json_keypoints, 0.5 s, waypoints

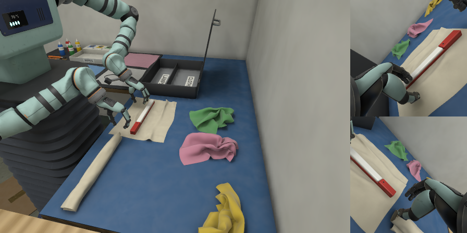R 314 2 67, 4 0 -100, 100 1 4, 32, tips 12 17 104, 18 61 105, 3 62 105. L 299 213 39, 4 0 -100, -100 -4 -4, 32, tips 13 -17 104, 18 -62 105, 3 -62 105. Base. Camera 662 -528 527, -21 79 -58, 97 25 0
{"right": {"points": [309.6, 1.9, 187.1, 287.9, 1.4, 66.3, 339.8, 2.1, 68.1], "thumb": [12.1, 16.9, 104.1], "index": [17.9, 61.4, 104.9], "middle": [3.0, 61.5, 105.3]}, "left": {"points": [294.4, 213.0, 159.0, 273.2, 212.1, 38.0, 325.5, 214.2, 40.1], "thumb": [12.8, -16.8, 104.3], "index": [18.1, -61.6, 105.4], "middle": [3.2, -62.0, 104.8]}, "base": [0.0, 0.0, 0.000]}

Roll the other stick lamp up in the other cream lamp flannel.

{"right": {"points": [272.2, 42.9, 151.3, 250.4, 42.3, 30.5, 302.2, 42.5, 32.2], "thumb": [12.3, 17.1, 104.2], "index": [17.8, 61.5, 104.9], "middle": [3.0, 61.6, 105.2]}, "left": {"points": [265.8, 258.8, 149.3, 244.6, 257.5, 28.3, 297.1, 260.2, 30.5], "thumb": [12.6, -17.1, 104.3], "index": [18.1, -61.7, 105.4], "middle": [3.3, -62.0, 104.8]}}
